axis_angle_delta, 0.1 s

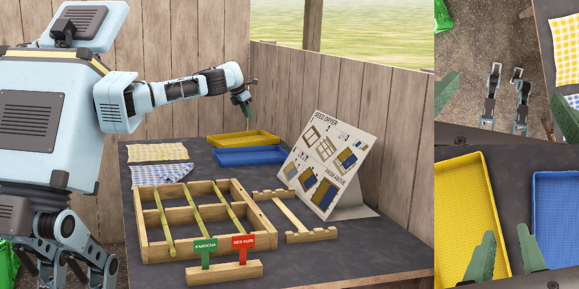R 632 -582 161, 25 -34 -91, -78 -63 2, 27. L 421 98 343, 0 0 -100, 0 -100 0, 110. Base. Camera -1335 -945 600, 93 24 -28, 25 -97 1

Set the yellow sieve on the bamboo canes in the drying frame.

right position: 0.6 0.9 -1.3; rotation: 0.00 0.01 1.00 0.8
left position: 0.0 0.0 0.0
